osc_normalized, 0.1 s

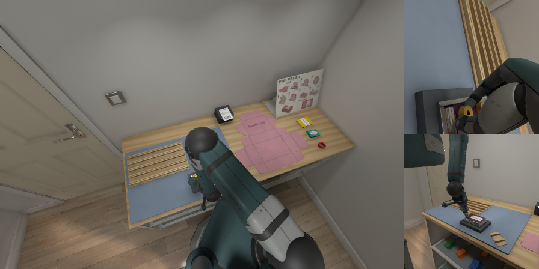R 228 347 72, 29 -1 -96, 9 100 2, 4, tips 15 34 124, 16 62 125, 6 44 70. Base. Head 26 57. Camera 2 204 1023, 48 24 -84, 44 -90 0

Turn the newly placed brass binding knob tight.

[0.006, -0.001, -0.001, 0.077, 0.185, -0.281, 1.00, 0.003, -0.010, 0.001, 0.001, 0.010, 0.004, 0.000, 0.001, -0.010, 0.000, 0.000, 0.000, 0.000, 0.000]
